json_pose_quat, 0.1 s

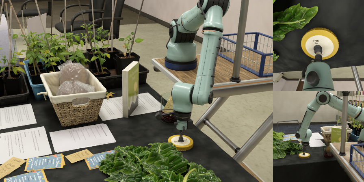R 477 439 15, 4 11 -99, -8 -99 -11, 0. Camera 997 1488 705, -28 -88 -38, -95 30 1
{"arm": {"position": [0.477, 0.439, 0.015], "rotation": [0.054, -0.998, 0.040, -0.019], "gripper": 0.000}}

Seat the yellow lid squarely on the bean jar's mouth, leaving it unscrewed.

{"arm": {"position": [0.476, 0.437, 0.013], "rotation": [0.056, -0.997, 0.040, -0.021]}}
